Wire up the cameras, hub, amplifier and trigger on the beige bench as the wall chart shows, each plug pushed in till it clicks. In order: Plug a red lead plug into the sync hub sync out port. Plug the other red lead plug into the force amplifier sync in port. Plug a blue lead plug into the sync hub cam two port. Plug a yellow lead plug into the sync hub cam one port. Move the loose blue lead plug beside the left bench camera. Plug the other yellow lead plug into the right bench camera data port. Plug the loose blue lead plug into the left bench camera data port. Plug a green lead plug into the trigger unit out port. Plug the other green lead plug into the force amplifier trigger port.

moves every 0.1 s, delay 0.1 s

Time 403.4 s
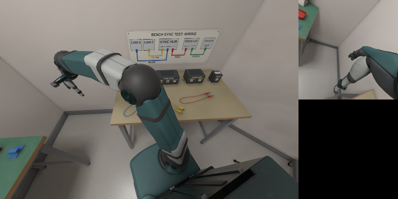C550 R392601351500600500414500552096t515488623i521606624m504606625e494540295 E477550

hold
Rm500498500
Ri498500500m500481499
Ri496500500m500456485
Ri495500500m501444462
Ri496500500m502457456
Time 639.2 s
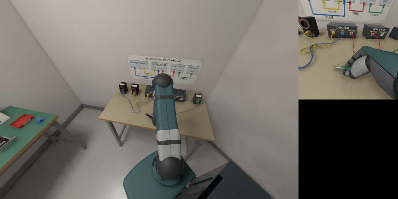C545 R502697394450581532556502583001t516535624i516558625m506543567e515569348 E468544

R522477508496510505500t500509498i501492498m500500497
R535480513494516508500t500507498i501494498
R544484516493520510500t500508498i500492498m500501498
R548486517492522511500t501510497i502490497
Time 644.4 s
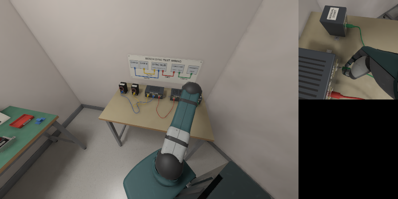C545 R585690439466568565570564469001t514536624i516558625m507545563e552581348 E468544

R503500503t503518494i503482493
R502501503t504519493i503480492
R501501504
R500502504t506519493i503481492
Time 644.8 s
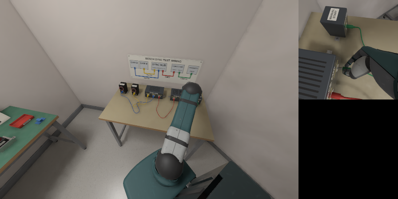C545 R586690439466568565570564469000t513537624i516558625m507545563e553582349 E468544

R499502502t502511496i501488495
R498502502t502512495i500487494
hold
R498502502t502508497i500491496m500500501
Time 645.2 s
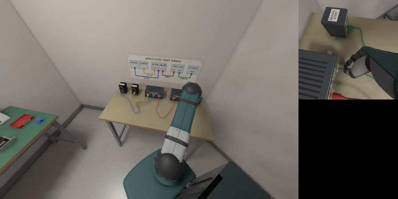C545 R586690440466568565570564469000t515541622i518553624m507545563e553582349 E468544

Rt503509497i502489496
Rt503510496i502488495
R498502501
R499501501t502505498i501494497m500500502
R500500500t502494501i500505500m500498504
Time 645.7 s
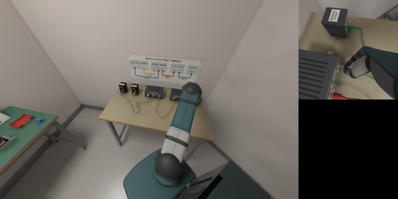C545 R586689440466568565570565469000t514541622i517553624m507545564e553582349 E468544

R500500500t502487502i499512501m500500506
R499500498t501485503i498514502m500500504
R495503489t500487502m500500503
R492505481t499495501i499504501m500500502
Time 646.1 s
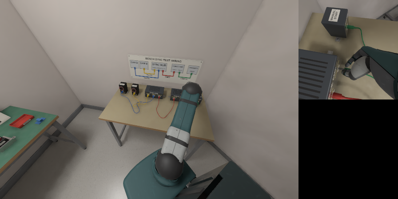C545 R586690439466568565570564469007t515532624i516563625m507544569e553582348 E468544

R493505484t500499500m500500502
Ri500499500m499500502
Rm499500502
R500500500t500501500m500500502
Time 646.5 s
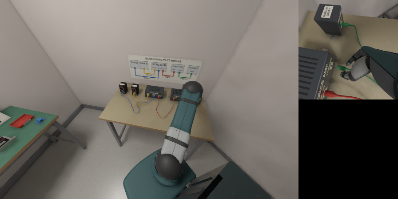C545 R584691434466568565570564469014t515527625i515567626m507544572e552579347 E468544

Rm500500502
hold
R500500501
R499501504
R499503507
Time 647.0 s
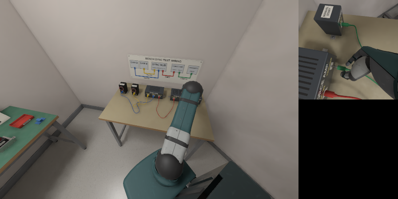C545 R584691434466568565570564469012t515527625i515567626m506544574e552579347 E468544

R499503506
hold
R500499500
Rt500505500i501493500
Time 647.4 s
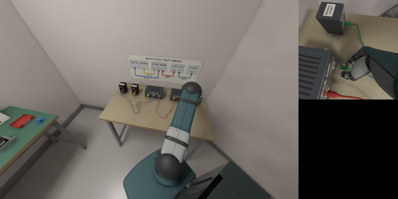C545 R584692436466568565570565469012t515527625i515567626m506544574e552580348 E468544

hold
Rt500505500i501493500
Rt500505500i500493500
Rt500505500i500493500
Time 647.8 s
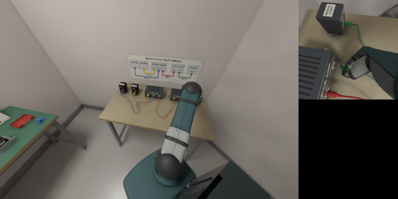C545 R584692436466568565570565469004t515532625i516560626m506544574e552580348 E468544

Rt500501500i500496499
Rt501507497i502491496m500500499
Rt501513495i502486494m500500497
Rt502518494i503484494
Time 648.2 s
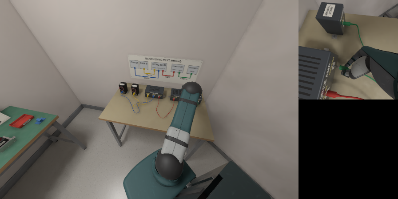C545 R584692436466568565570565469003t515533625i516557626m506544574e552580348 E468544

R501498500m500500497
R503497499i503485494m500500497
Rm500500497
Rm500500497
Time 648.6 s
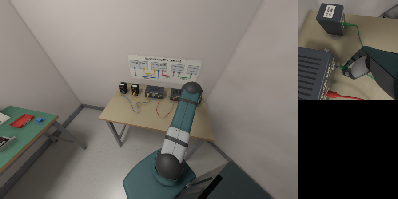C545 R585691436466568565570564469001t515534624i517557626m506544570e552580348 E468544

hold
Rm500500497
Rt502519493i502481492m500500497
R500499501t503524490i504476489m500500497
R500500502t503525489i505475488m500500497
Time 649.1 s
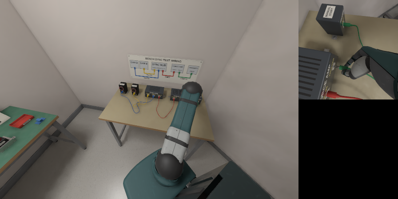C545 R584691436466568565570564469001t515534624i516557626m506544566e552580348 E468544

R500500503t504526489m500501498
R500500505i505474488
R501499506t504525490m500501499
R502499506
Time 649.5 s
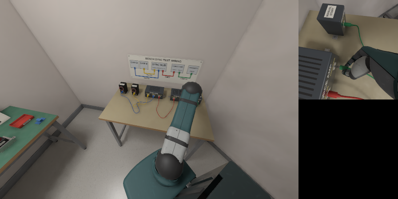C545 R584691437466568565570564469001t515535624i516557626m506545563e552581348 E468544

R501500505
R500500503
hold
hold
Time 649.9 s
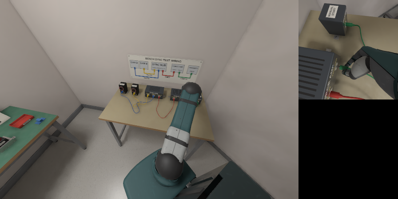C545 R585691438466568565570565469001t515535624i516557626m506545563e552582348 E468544

R501500504t505529487i506470485
R501499507t505532485i506467482
R501499508500499500500i507467482
R501498509t506532485
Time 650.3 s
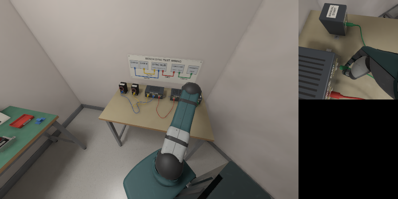C545 R585691439466568565570565469001t514535624i516557626m506545563e552582349 E468544

R500499509i507466481
hold
R500499506
R500498506
